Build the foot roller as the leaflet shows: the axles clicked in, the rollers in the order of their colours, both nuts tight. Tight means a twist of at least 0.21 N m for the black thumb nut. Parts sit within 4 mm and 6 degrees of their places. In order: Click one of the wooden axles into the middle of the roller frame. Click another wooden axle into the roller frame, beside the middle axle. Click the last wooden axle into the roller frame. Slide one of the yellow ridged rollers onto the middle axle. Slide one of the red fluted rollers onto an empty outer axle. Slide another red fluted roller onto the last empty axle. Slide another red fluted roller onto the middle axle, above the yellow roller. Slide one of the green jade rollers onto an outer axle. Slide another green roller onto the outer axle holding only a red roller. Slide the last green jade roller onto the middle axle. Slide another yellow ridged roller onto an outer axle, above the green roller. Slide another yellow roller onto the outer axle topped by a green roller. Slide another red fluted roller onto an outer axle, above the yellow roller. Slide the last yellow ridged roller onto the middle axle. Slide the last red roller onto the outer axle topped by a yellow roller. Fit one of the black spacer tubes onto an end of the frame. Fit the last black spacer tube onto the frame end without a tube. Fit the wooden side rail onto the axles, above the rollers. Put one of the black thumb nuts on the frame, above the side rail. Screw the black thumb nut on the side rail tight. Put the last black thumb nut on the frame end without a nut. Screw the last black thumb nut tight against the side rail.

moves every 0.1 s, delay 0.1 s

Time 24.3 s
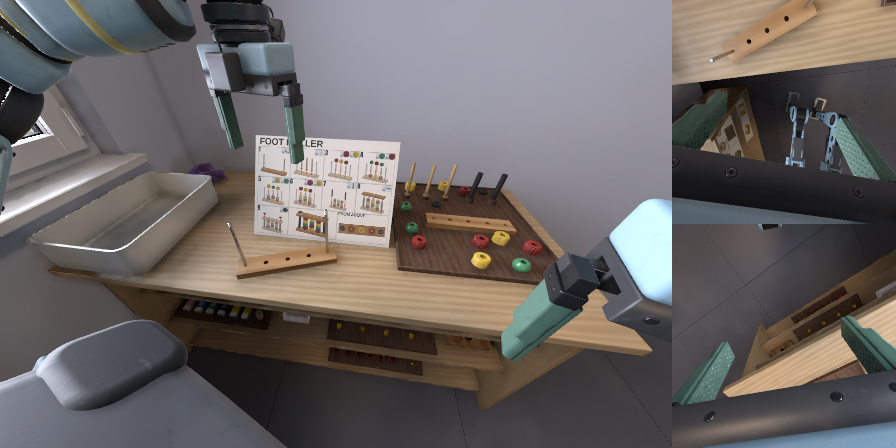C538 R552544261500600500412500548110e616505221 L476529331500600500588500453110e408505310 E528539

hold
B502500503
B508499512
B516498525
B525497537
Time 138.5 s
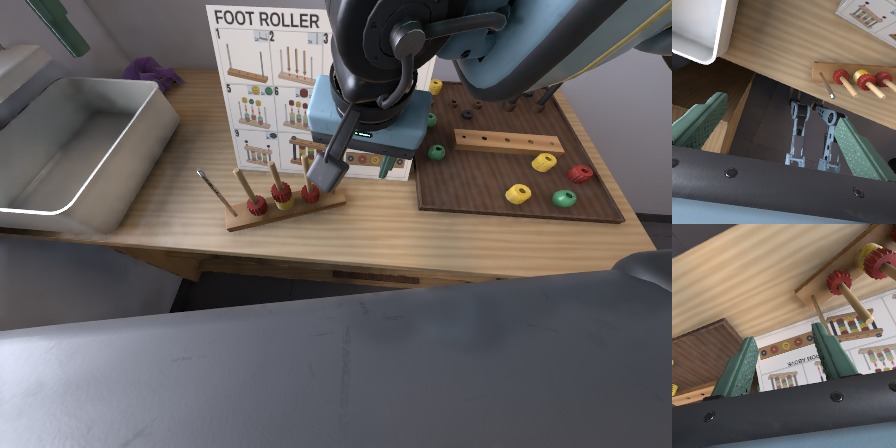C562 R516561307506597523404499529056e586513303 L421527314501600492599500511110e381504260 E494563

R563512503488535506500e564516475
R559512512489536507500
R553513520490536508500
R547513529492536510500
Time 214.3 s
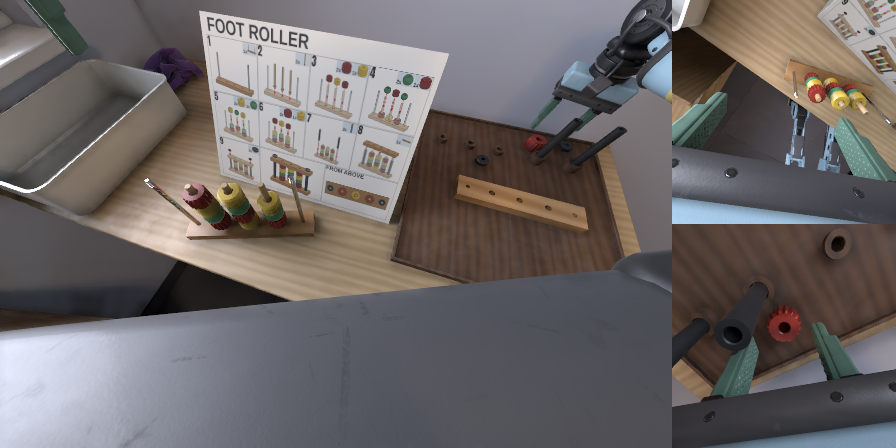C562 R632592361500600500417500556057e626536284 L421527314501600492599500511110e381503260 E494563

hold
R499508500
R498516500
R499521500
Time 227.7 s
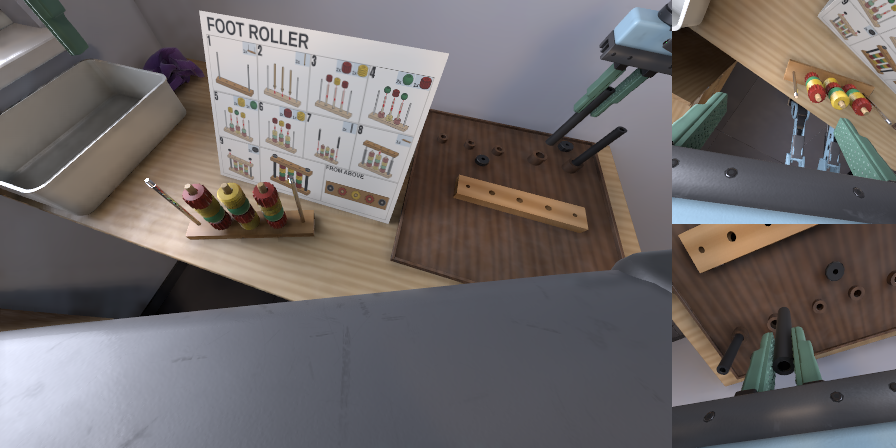C562 R616563342500600501410500545017e638527269 L421527314501600492599500511110e381503260 E494563

R444481470
R443484472
R441486473499501501500
R440487474e486488517
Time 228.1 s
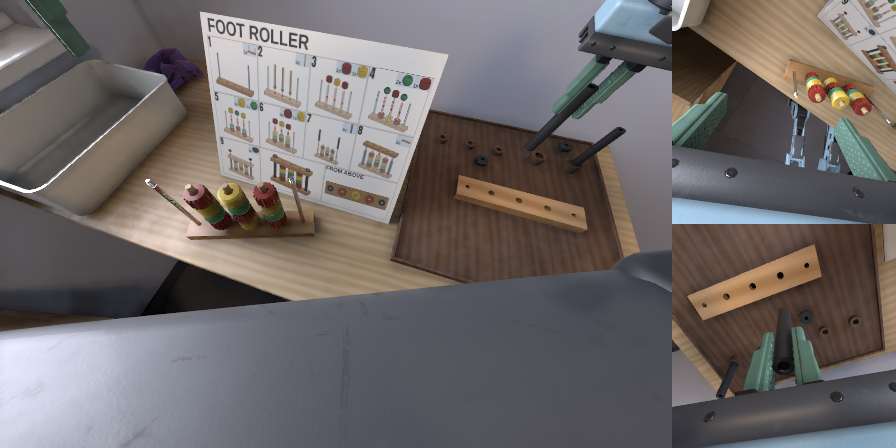C562 R592555329501600501411500545017e637524270 L421527314501600492599500511110e381503260 E494563

R440488476e481484521
R438489478
R437490479499501500500
R437491481
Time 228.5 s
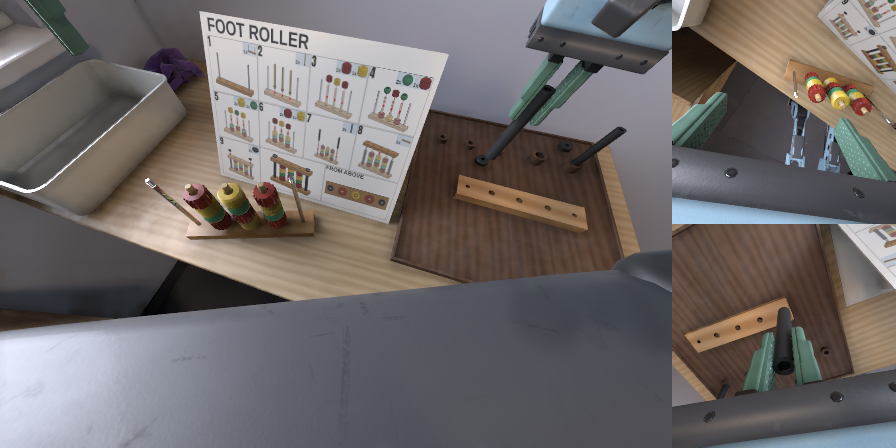C562 R567549319500600501411500546017e629518279 L421527314501600492599500511110e381503260 E494563

R437491483e459484530
R436491485e455483528
R436492487e450481525
R437493489500501501500
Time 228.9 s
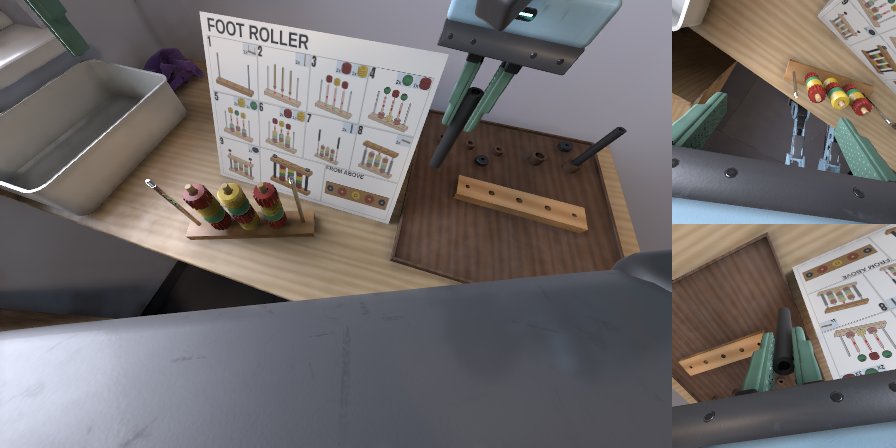C562 R539545311501600500412501547017e611511292 L421527314501600492599500511110e381503260 E494563

R437493491
R435493493
R435493494e438485509
R440494496
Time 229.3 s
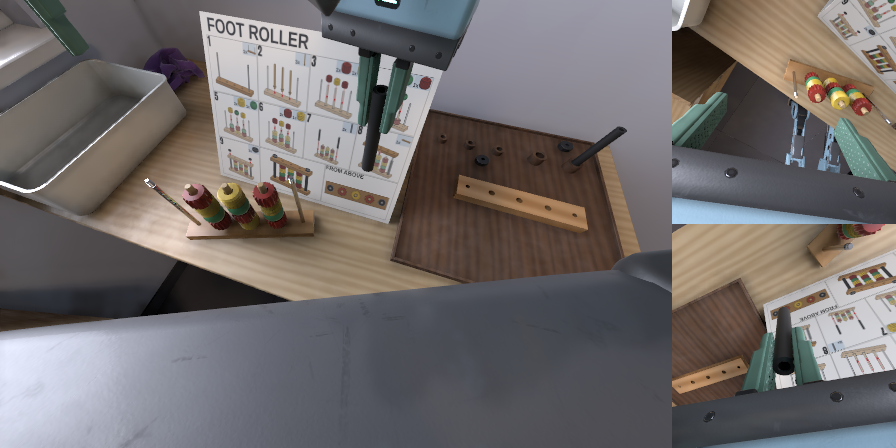C562 R511542307500600500412500547017e586505301 L421527314501600492599500511110e381503260 E494563

R447496497
R461498499
R476500501501501500500
R490502501
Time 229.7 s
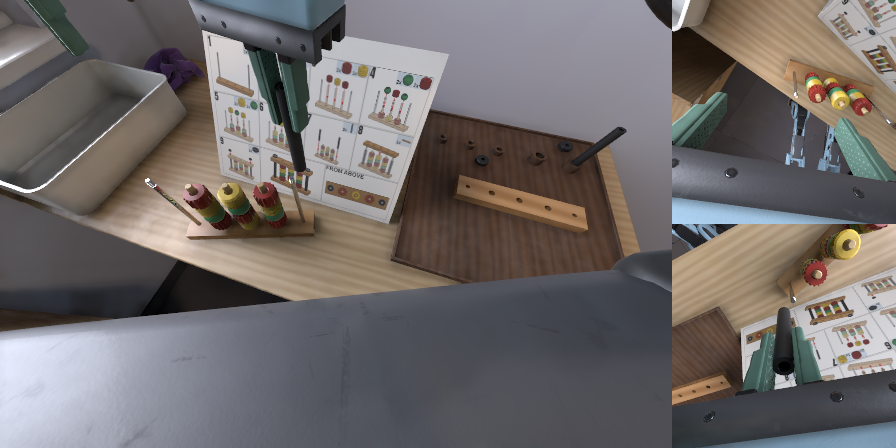C562 R488540305500600500412500547017e564501301 L421527314501600492599500511110e382503260 E494563

R497503500
hold
hold
hold
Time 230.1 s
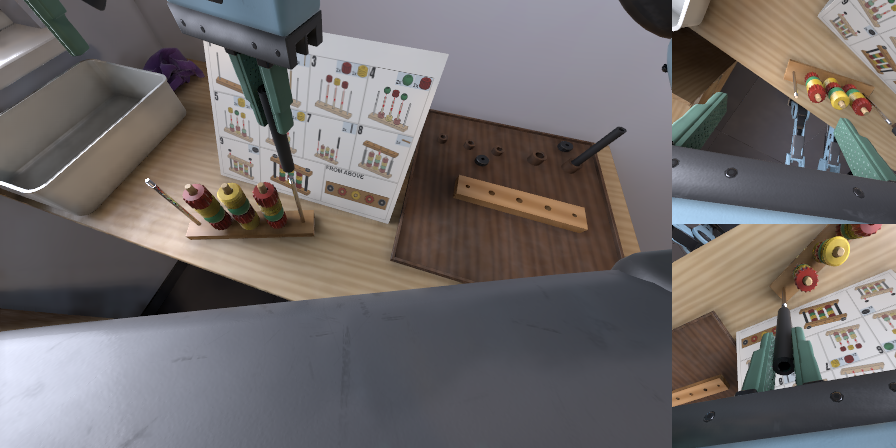C562 R485541305500600501412500548017e561501301 L421527314501600492599500511110e381503260 E494563

R501506500499500501500
R501511500
R501513500
R500513500
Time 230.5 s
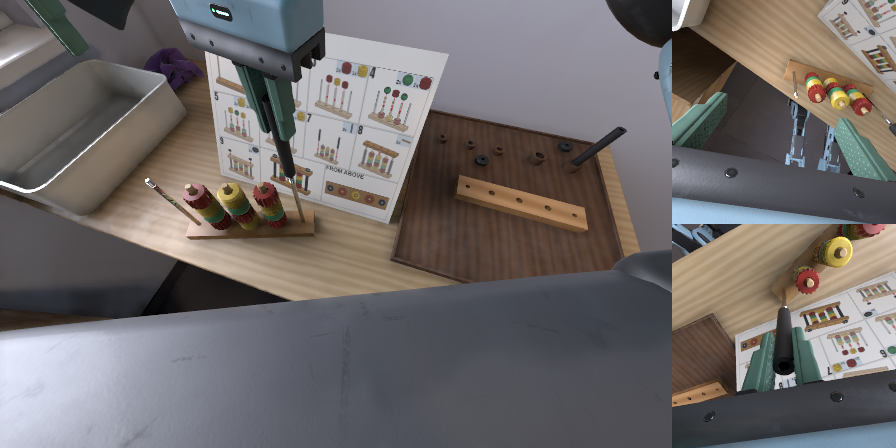C562 R486544305499600500412500548017e562503302 L421527314501600492599500511110e381503260 E494563

R500519500
R500522500
R500515500
hold
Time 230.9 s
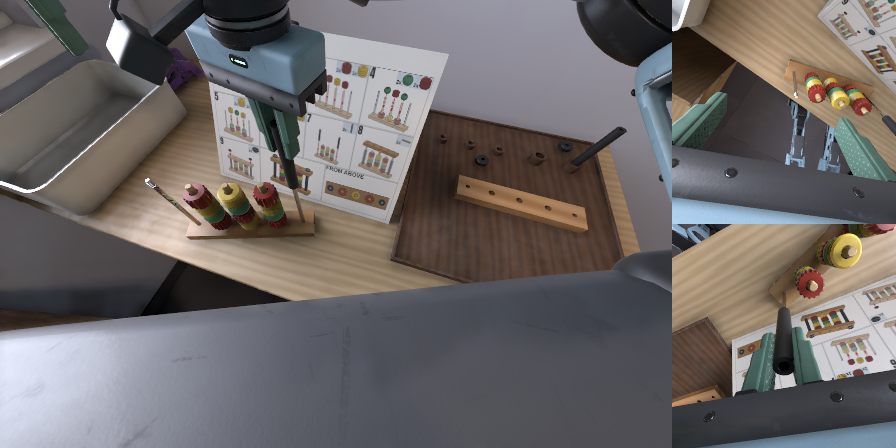C562 R486552305499600500412500548017e563507303 L421527314501600492599500511110e381503260 E494563

hold
hold
R500513500
R500527500
R500541500e503518505
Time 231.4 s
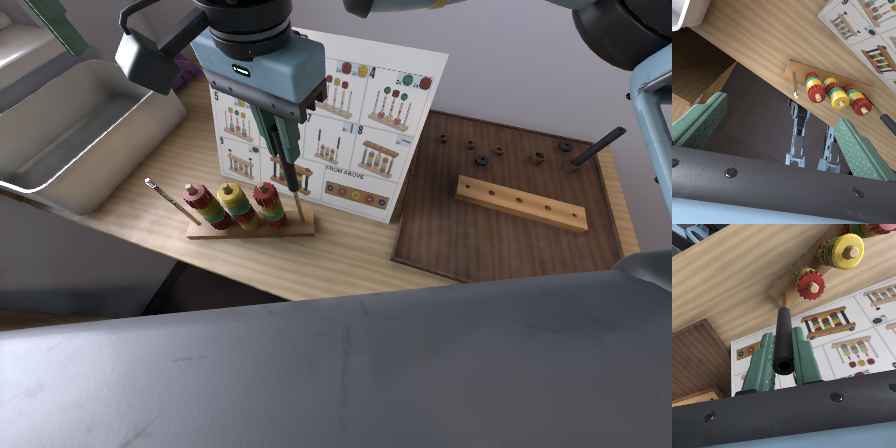C562 R486554305499600500412499548017e563509304 L421527314501600492599500511110e381503260 E494563

R500548500e501521505
R500550499
R500546499
R501531500
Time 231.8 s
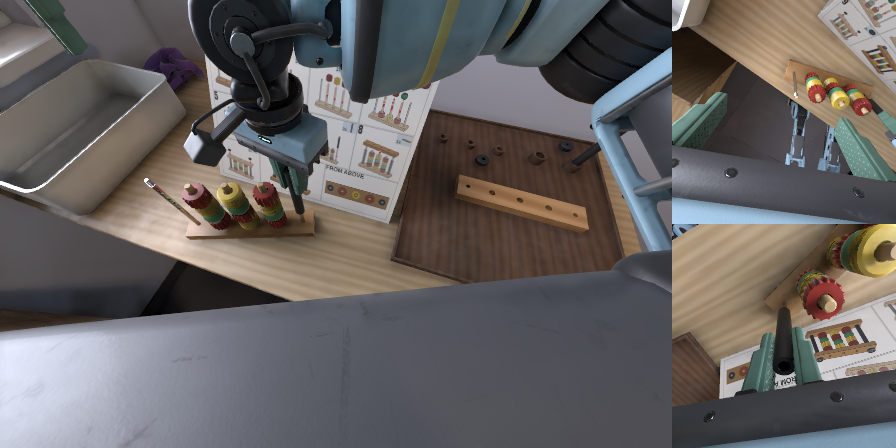C562 R486574305500600500412500548017e563517306 L421527314501600492599500511110e381503260 E494563

R501516500
hold
hold
hold
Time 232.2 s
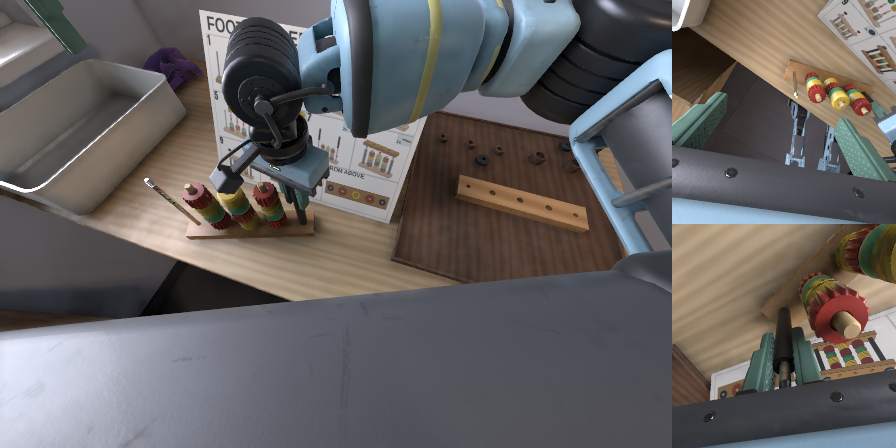C562 R486582305500600500412500548017e563522307 L421527314501600492599500511110e381503260 E494563

R500500500500500500510
hold
hold
hold
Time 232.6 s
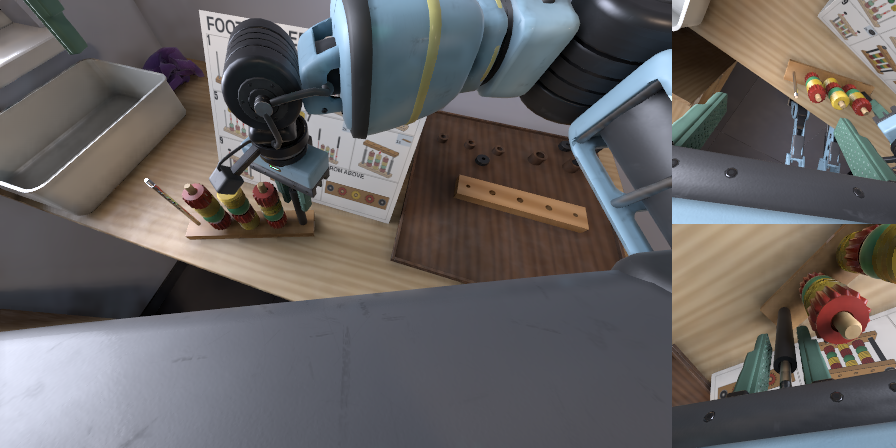C562 R486583305500600501412500548027e563522307 L421527314501600492599500511110e381503260 E494563

R500495500
R500488500
R500475500
R501461500
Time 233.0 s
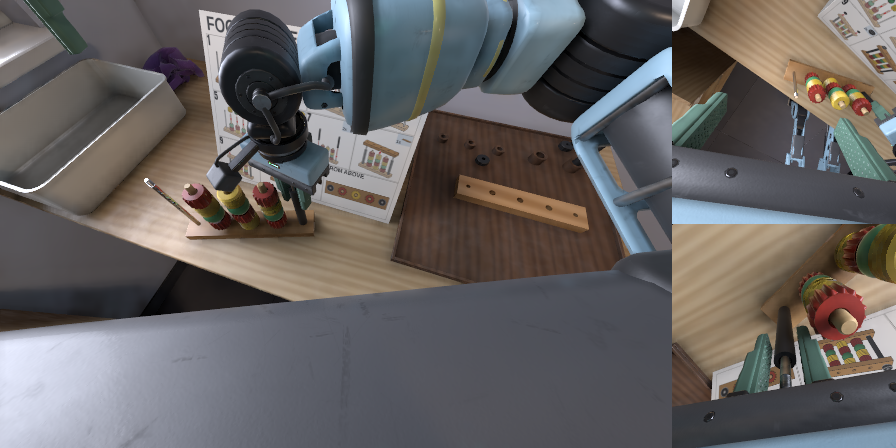C562 R486580305500600500412499548027e563521307 L421527314501600492599500511110e381503260 E494563

R504453501
R511455503e510476495
R524462506e523479495
R540468509
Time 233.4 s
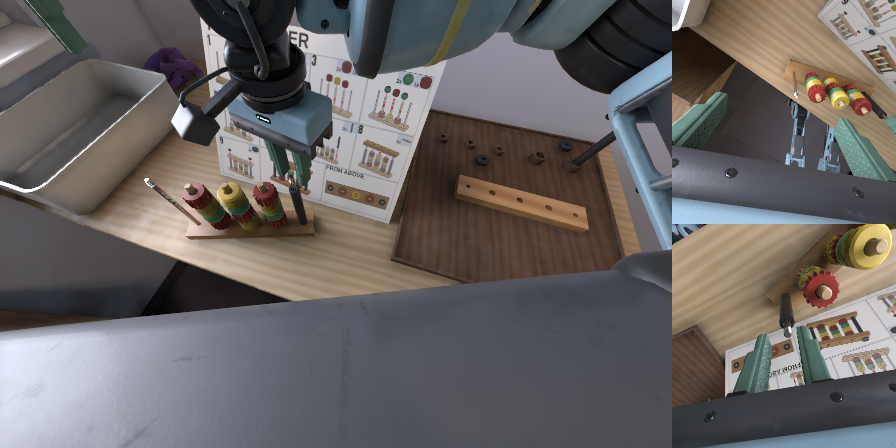C562 R488562306499600500412499548027e566512305 L421527314501600492599500511110e381503260 E494563

R552476512500501500500
R559484513
R561491513500501500511
R562495514e556504483
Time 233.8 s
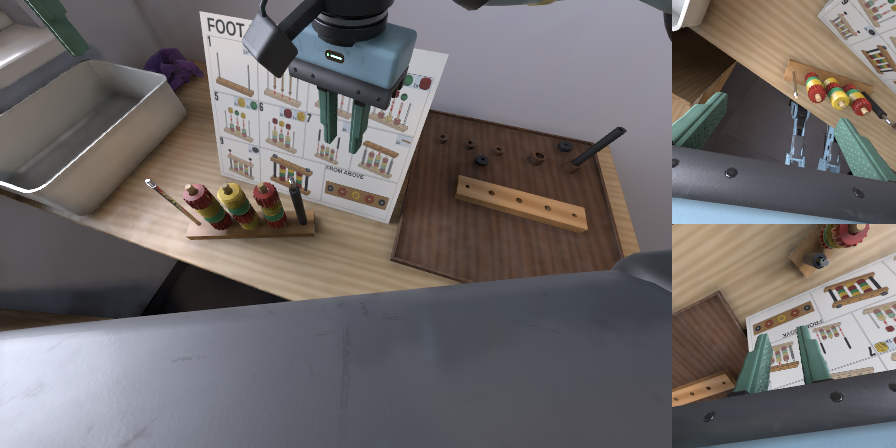C562 R509551311499600501413499549027e585509302 L421527314501600492599500511110e381503260 E494563

R563499515499501499500e552505480
R563501514
R561502514500501499500
R562503515
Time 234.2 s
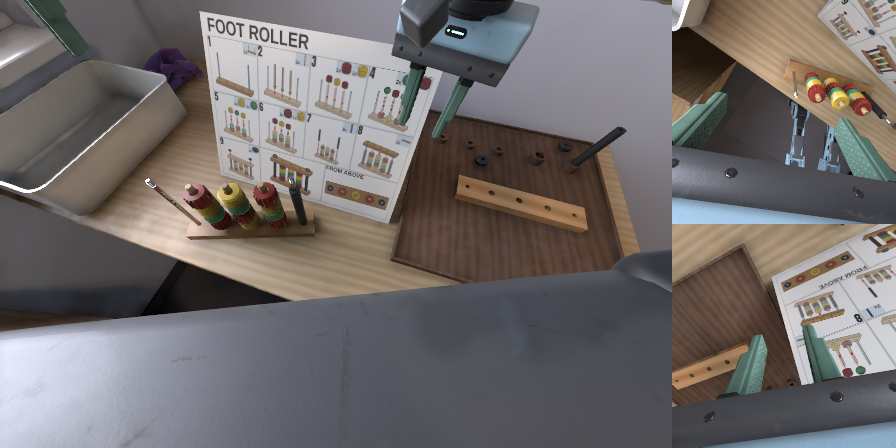C562 R536550317499600500413499550038e608512294 L421527314501600492599500511110e381503260 E494563

R562504515500501500500e540511471
R562505515e534508471
R562504514500501499500
R562505514
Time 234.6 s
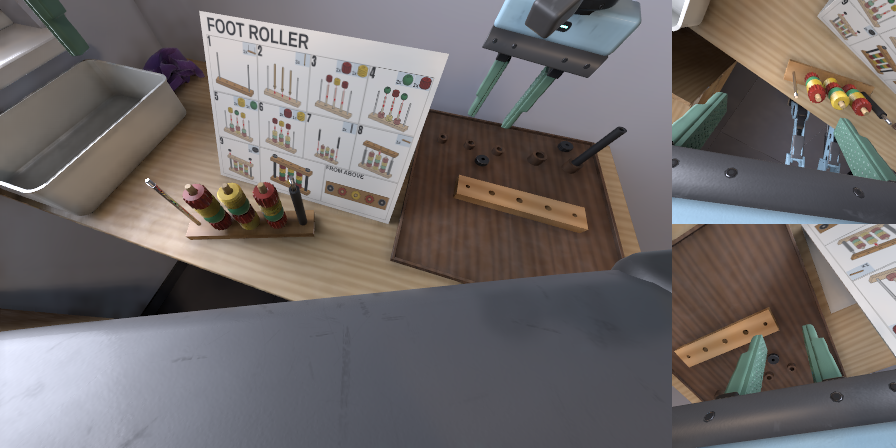C562 R563552323499600500414499551038e626517282 L421527314501600492599500511110e381503260 E494563

R561506515500501499500
R561506516501502500500
R561506515
R563507515500501499500e512505482
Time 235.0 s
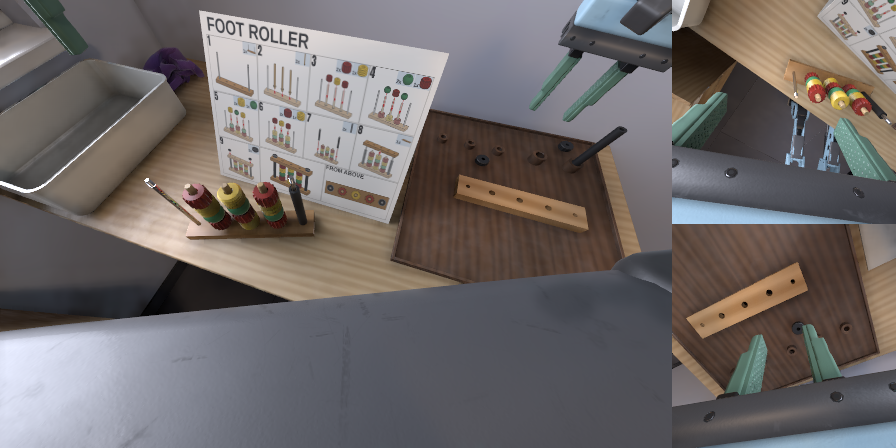C562 R590554330499600500415499553038e636522271 L421527314501600492599500511110e381503260 E494563

R562508515500501499500e509502485
R561509515
R561511516501501499500
R561513516
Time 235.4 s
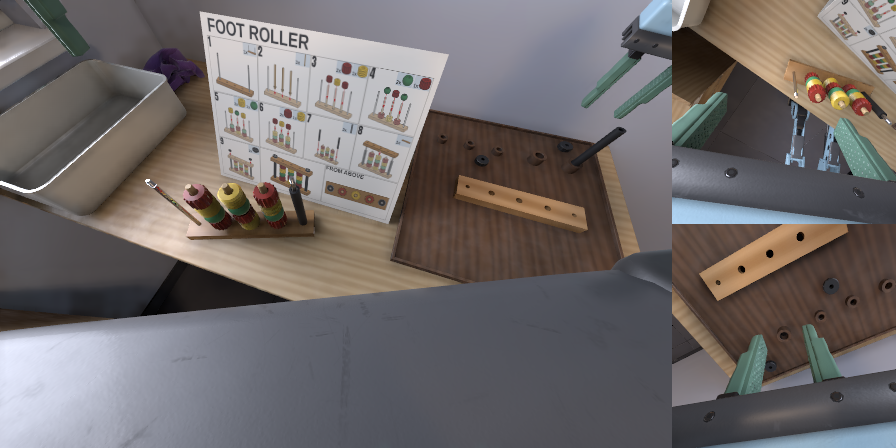C562 R618558336499600500416500554038e640524265 L421527314501600492599500511110e381503260 E494563

R558516515501501499500
R552519513
R538521510500501499500
R520518507
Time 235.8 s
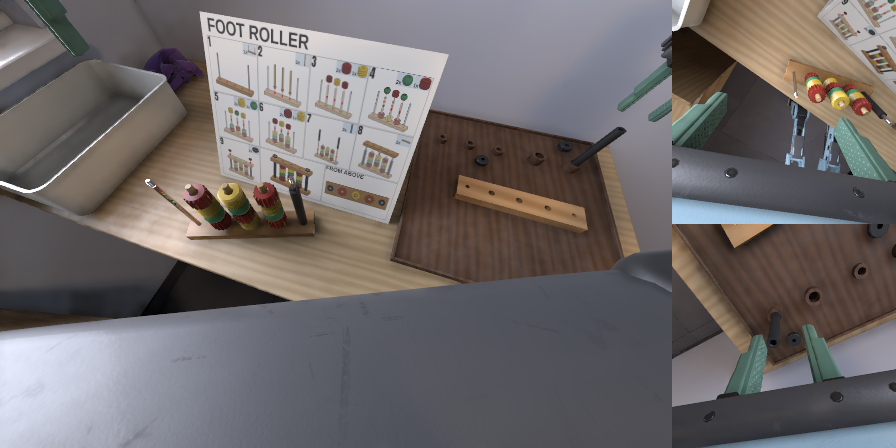C562 R643565341499600500416500555038e640526266 L421527314501600492599500511110e381503260 E494563

R507513504
R502506502
hold
hold
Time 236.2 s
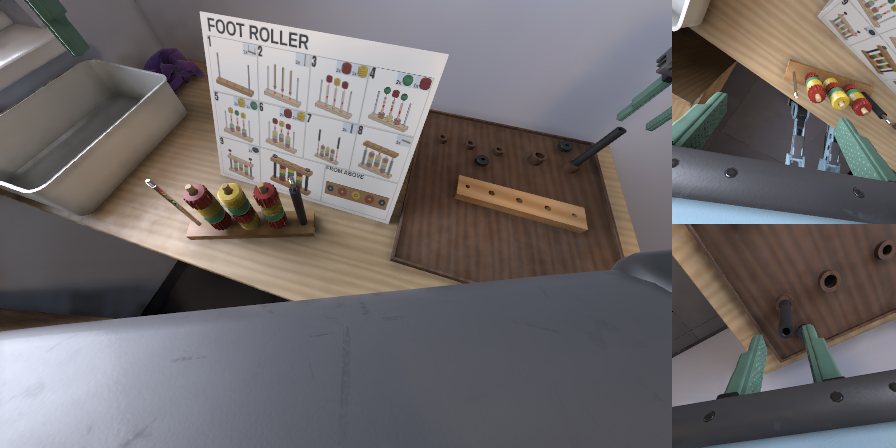C562 R648571343500600499417500555038e639528267 L421527314501600492599500511110e381503260 E494563

hold
R499511501
R499522501
R499530501
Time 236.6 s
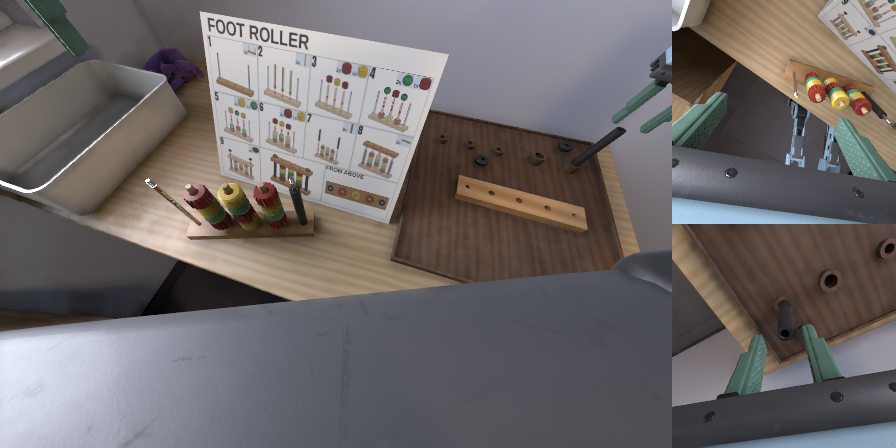C562 R648574343500600500417500555038e639528267 L421527314501600492599500511110e381503260 E494563

R500531501
R500523500e501504499
R500513500500500501473e500500499
R500504500
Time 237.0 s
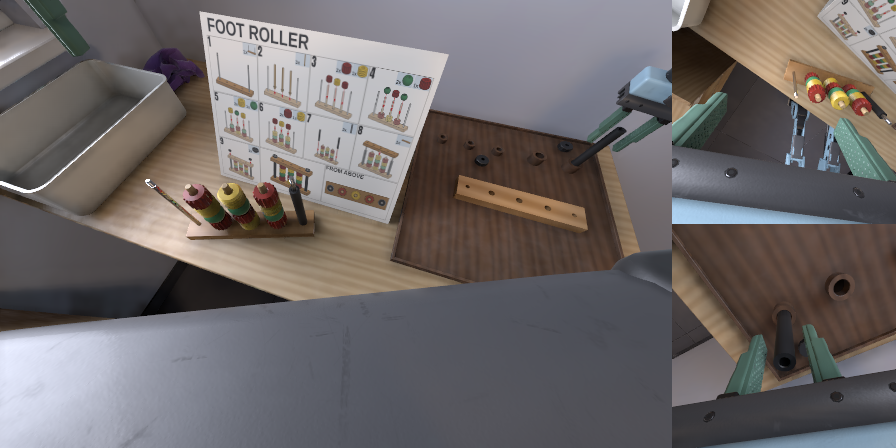C562 R648585343500600500417500555038e640532267 L421527314501600492599500511110e381504260 E494563

hold
hold
hold
R500500500501500500493
R500500500501500500504
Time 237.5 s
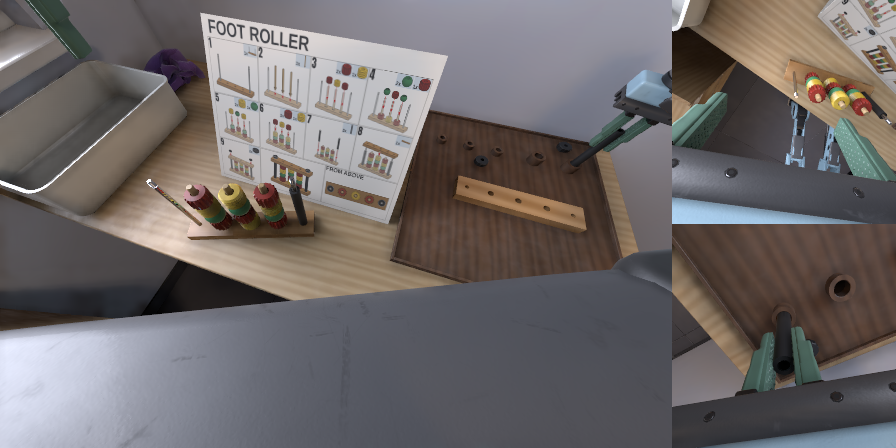C562 R648586344500600500417500555017e640532267 L421528314501600492599500511110e381504260 E494563

hold
hold
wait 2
R500491500
R500481500
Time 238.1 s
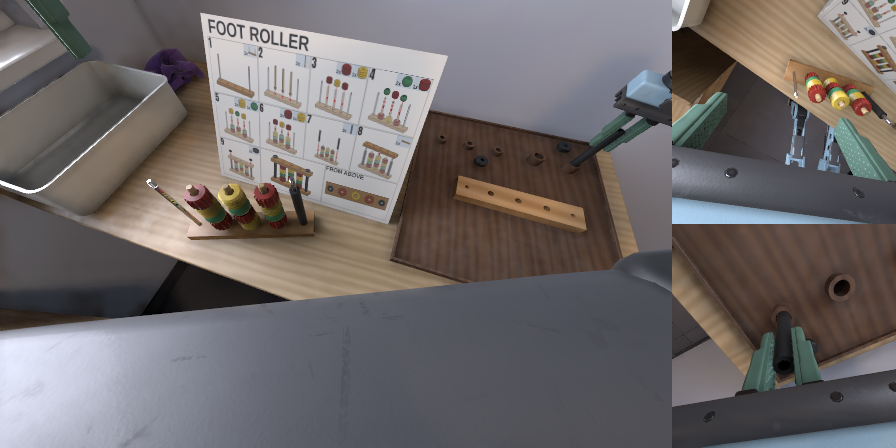C562 R648586344500600500417499555017e640532266 L421528314501600492599500511110e381504260 E494563

R500474500
R500475500
R500484500
R500495500499500499500
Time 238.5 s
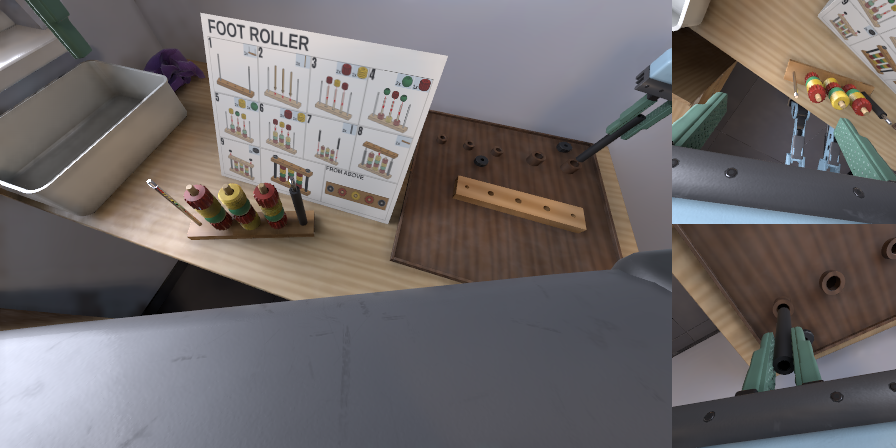C562 R648577344499600501417499555017e640530267 L421528314501600492599500511110e381504260 E494563

hold
R500500500500500500500
R500500500
B500503499
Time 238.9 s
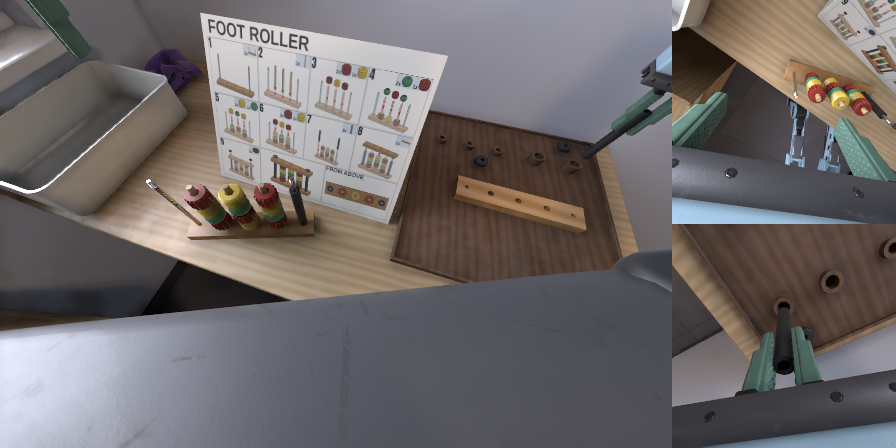C562 R648575344500600500417500555017e639529267 L421528314501600492599500511110e381504260 E494563

B499508499
B498514498
B498519497
B497523496
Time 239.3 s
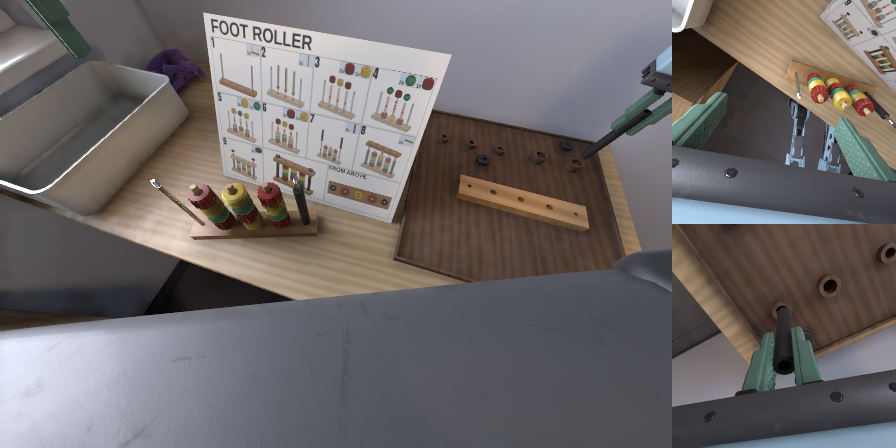C562 R648576344500600500417500555017e639529267 L421528314501600492599500511110e381504260 E494563

B497527495
B497531495
B496534494
B496535494
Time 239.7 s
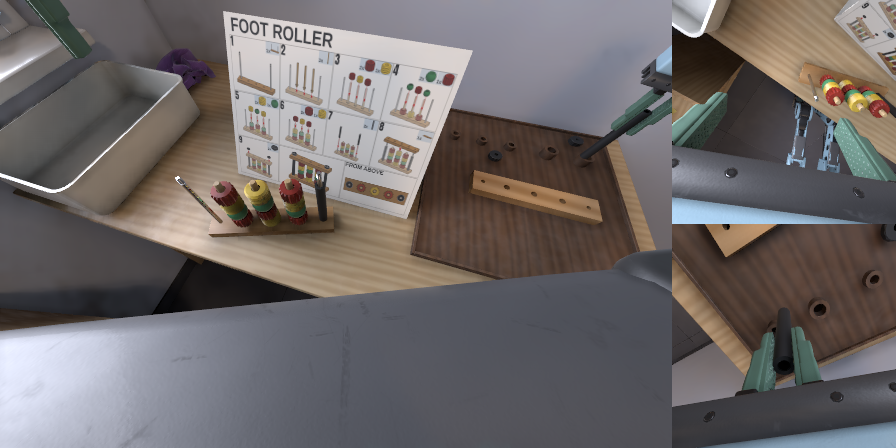C562 R648576344500600500417500555017e639529267 L421528314501600492599500511110e381504260 E494563

B496536494
B496536494
B496535494
B496533494
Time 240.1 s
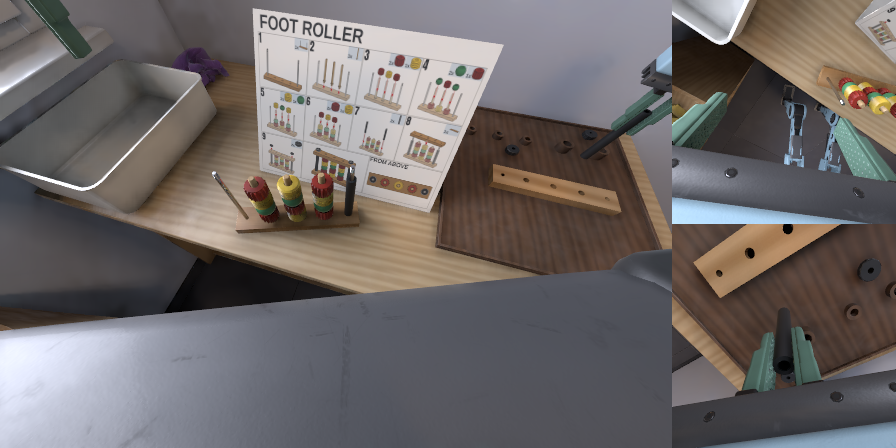C562 R648575344500600500417500555017e639529267 L421528314501600492599500511110e381504260 E494563

B497530495
B497527495
B497523496
B498519497
